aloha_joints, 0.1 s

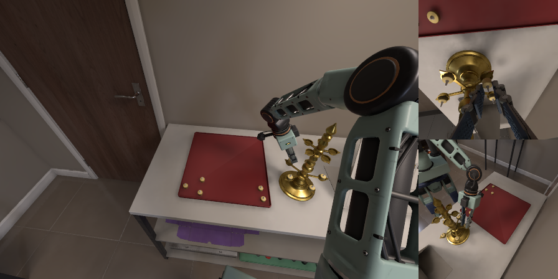R joints 1 43 24 97 -60 57 122, 589 24 139, 21 -46 -86, 90 43 0, 21. Torso joints 408. Camera -5 166 727, 66 27 -70, 38 -93 0
[0.011, 0.750, 0.421, 1.688, -1.040, 0.988, 2.138, 0.15, 0.408]

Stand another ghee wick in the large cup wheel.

[0.013, 0.748, 0.421, 1.692, -1.042, 0.981, 2.138, 0.15, 0.408]
